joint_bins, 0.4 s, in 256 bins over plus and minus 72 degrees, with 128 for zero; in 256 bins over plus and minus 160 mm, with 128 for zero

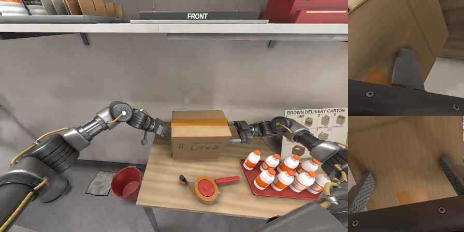R joints 21 68 -22 80 -55 55 21, 495 -430 186, 34 92 -17, -93 32 -17, 100. L joints 75 4 -72 72 -60 -2 89, 579 -137 183, 5 -70 -71, 88 37 -30, 0. Torso joints 752. Base. Head -17 38. Camera 133 -26 661, 76 -23 -61, -30 -96 0

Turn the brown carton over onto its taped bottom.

113 129 136 137 152 127 92 231 128 130 130 133 127 126 132 0 128 128 128 128 128 128
